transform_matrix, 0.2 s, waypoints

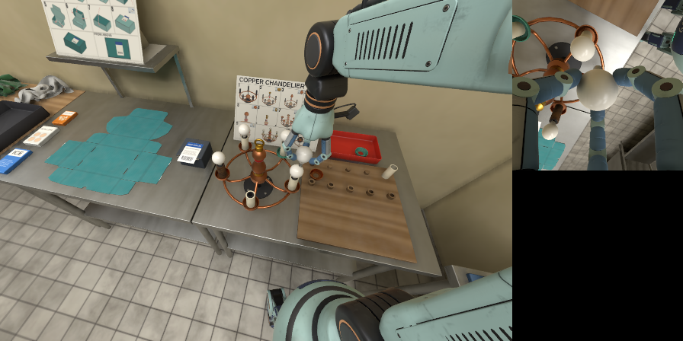R 360 54 1171, 0 -2 -100, -93 36 0, 38, tips 0 -27 146, 23 13 146, -24 14 146. Base. Head -4 54. Camera 43 205 1547, 59 -4 -81, -7 -100 0
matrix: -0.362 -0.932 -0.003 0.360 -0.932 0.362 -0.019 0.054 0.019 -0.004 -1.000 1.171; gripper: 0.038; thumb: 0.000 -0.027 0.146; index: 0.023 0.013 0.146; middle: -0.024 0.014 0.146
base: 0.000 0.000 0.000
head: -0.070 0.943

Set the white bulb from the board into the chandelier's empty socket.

matrix: -0.126 -0.992 -0.008 0.351 -0.992 0.126 -0.011 0.108 0.011 0.006 -1.000 1.168; gripper: 0.023; thumb: 0.000 -0.013 0.140; index: 0.004 0.003 0.137; middle: -0.005 0.003 0.137
